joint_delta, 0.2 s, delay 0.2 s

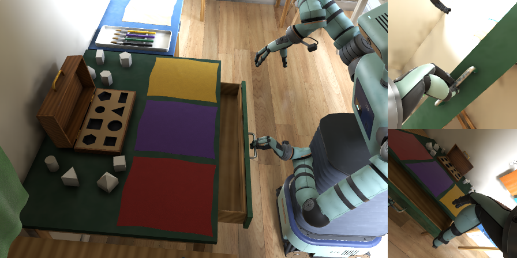R joints 125 78 -68 132 -128 110 -132, 468 -144 1001, -1 0 -100, 100 0 -1, 81, tips 13 -10 103, 18 89 104, 3 90 105. L joints 58 29 -89 108 -24 -124 142, 500 22 736, 94 -2 -34, -34 1 -94, 0, tips 13 -35 103, 17 -40 103, 4 -36 103. Torso joints 106. Base. Camera 750 801 1728, -2 -65 -76, -100 -3 5

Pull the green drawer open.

R500501500502500500502500 L462494487573509448471500t506465477i499521486m501508494 B500500500
